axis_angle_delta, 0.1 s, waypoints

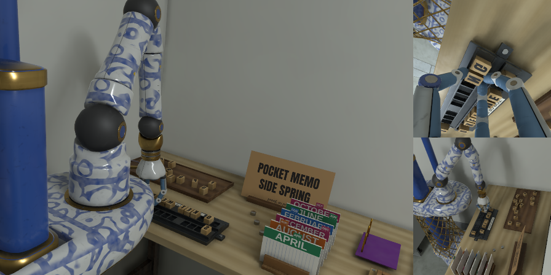R 334 51 37, 3 -5 -100, 100 -4 3, 21, tips 0 -35 146, 10 5 146, -8 5 146. Base. Camera -536 -602 611, 84 46 -30, 51 -86 10

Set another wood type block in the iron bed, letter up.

position: 0.0 0.0 -0.2; rotation: 0.00 1.00 -0.05 0.4; gripper: 2.7; thumb: 0.0 -1.2 0.0; index: -0.4 0.0 0.1; middle: -0.2 0.0 0.0
base: 0.0 0.0 0.0
